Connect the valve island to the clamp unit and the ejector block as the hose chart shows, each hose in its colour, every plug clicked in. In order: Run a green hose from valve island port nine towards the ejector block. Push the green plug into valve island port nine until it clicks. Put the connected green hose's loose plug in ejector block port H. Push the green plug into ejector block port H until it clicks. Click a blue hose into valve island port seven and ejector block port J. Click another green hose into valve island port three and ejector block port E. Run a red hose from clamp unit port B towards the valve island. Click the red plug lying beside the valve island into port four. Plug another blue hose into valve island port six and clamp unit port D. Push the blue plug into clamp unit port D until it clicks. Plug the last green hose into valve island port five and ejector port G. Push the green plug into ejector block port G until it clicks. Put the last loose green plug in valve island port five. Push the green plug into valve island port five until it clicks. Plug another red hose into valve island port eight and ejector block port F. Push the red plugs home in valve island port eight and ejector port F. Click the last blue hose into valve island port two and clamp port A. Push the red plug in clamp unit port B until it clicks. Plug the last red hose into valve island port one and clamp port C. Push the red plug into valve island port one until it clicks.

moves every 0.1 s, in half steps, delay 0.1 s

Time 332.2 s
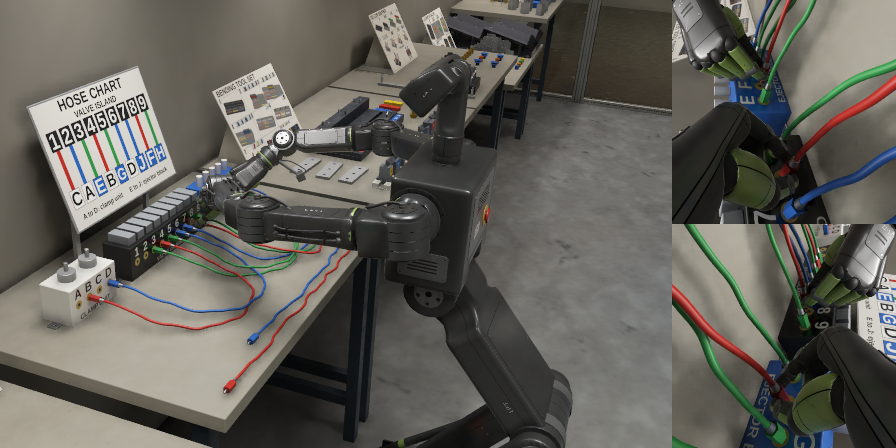C525 R439727761444580522458496409002t512535624i516559625m507545563r490543556l478542551e546675762 L423727722443579520471504404001t512465624i516441625m507455562r490457556l478458551e472675622

R492496501 L491496499
R490496502t501509497i501491497 L493498498
Rt501511496i502489496 L493498498t501487496i501512496
Rt501509497i502492497 Lt502485495i502514495
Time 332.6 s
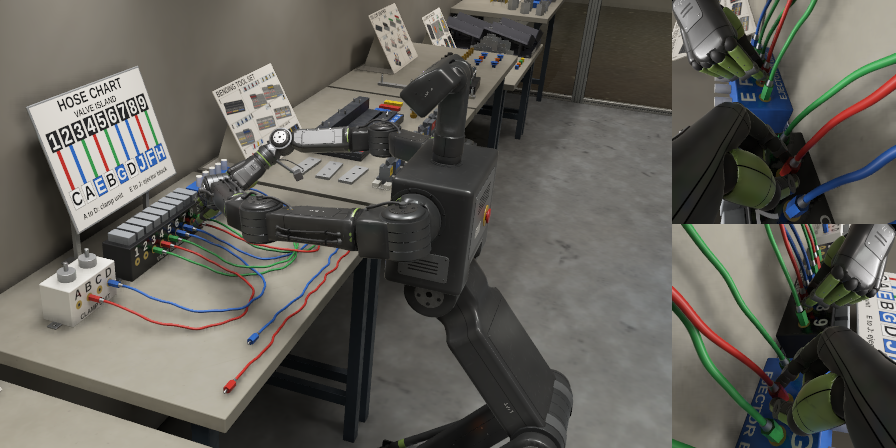C525 R437727761444580522458496409001t513535624i516559625m507545563r490543556l478542551e544675760 L422727722443580520471504404001t513465624i517441625m507455562r490457556l478458551e473675623

Rt501511496i502490496 Lt501483494i502516494
Rt502513496i502488496 Lt502481493i503518493
Rt502516495i502486495 Lt502479492i503520492
Rt502518494i502485494 Lt502478491i503521491
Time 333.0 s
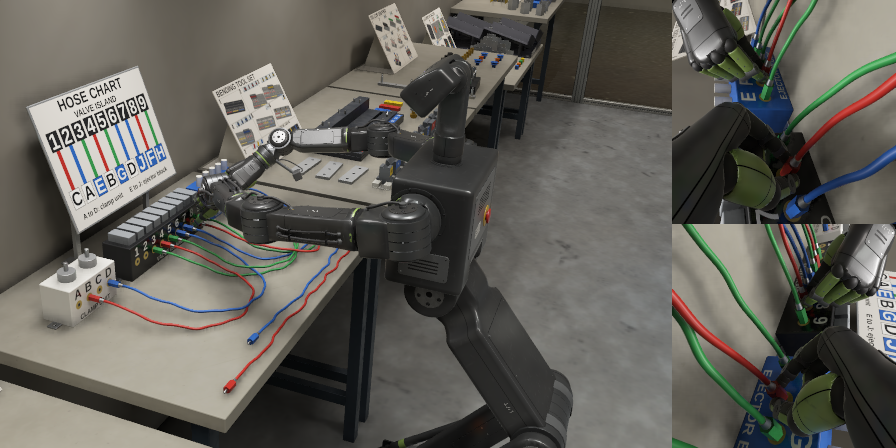C525 R437727762444580522458496409001t512536623i517559624m507545563r490543556l478542551e544675760 L422727723443580520471504404001t513464624i517442625m507455562r490457556l478458551e473676624

Rt502519493i502483493
hold
hold
hold
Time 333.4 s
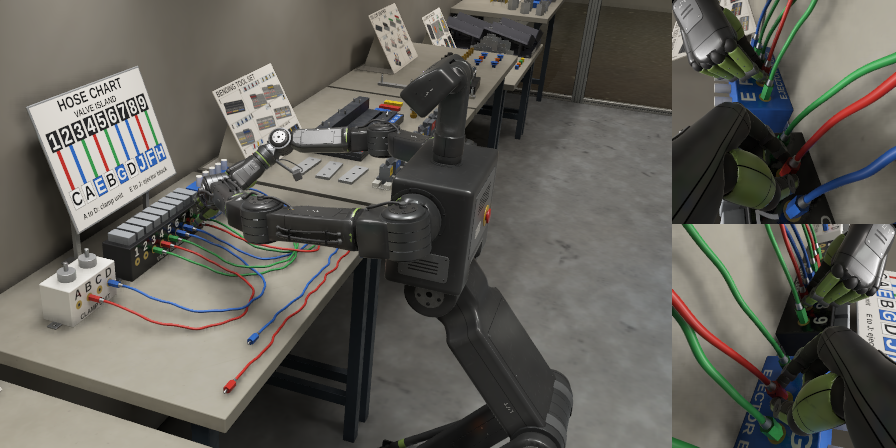C525 R437727762444580522458496409000t512536623i516558624m507545563r490543556l478542551e544675760 L422727723443580520471504404001t513464624i516442625m507455562r490457556l478458551e473676624

R495494498 L494498496
R491494499t503521492i503481492 L490496495t503476491i504523490
R487494501t503522491i504480491 L486496497t503475490
R486494503 L483498496
